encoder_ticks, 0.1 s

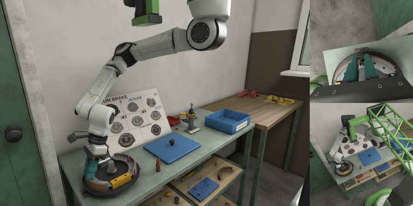R joints -15 83 -126 99 -122 39 42, 518 411 875, 0 36 -93, 100 1 0, 18. Torso joints 559. Base. Camera -78 554 1313, 76 -59 -29, -62 -78 -3
1874,2992,612,3176,662,2491,2529,18,559,0,0,2048

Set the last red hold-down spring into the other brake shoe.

1875,2992,612,3177,661,2492,2530,27,558,0,0,2048
